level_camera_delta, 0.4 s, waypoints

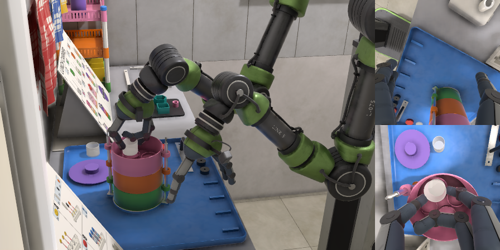R -127 601 1084, -11 98 17, 94 5 32, 9, tips 0 -26 145, 12 22 148, -12 -22 98. L 43 626 929, 0 100 0, -84 0 -54, 126, tips 0 79 143, 12 -78 144, -12 -79 144. Base. Camera 761, 1 45 89, 100 -2 0

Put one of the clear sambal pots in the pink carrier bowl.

R501512500501500500491t500503499i500496499m500500500 L500500500t500500500i500499500m500500500
